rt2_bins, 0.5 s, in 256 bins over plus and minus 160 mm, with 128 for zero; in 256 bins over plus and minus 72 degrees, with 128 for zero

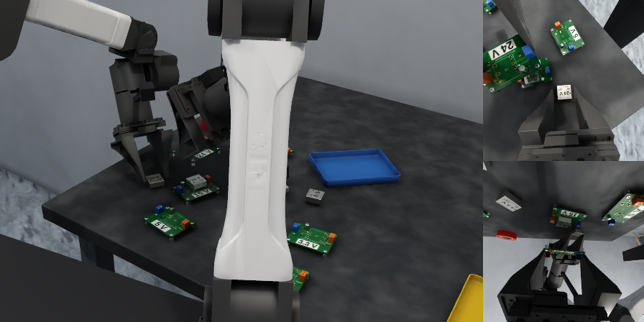R 445 -58 84, 23 73 -64, -95 31 1, 64. L 433 20 24, -33 -39 -86, -76 65 0, 38. Camera -272 -418 520, 81 32 -49, 39 -92 4

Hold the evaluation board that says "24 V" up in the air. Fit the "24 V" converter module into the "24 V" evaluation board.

0 128 128 128 128 128 128 72 126 128 126 124 132 128 125
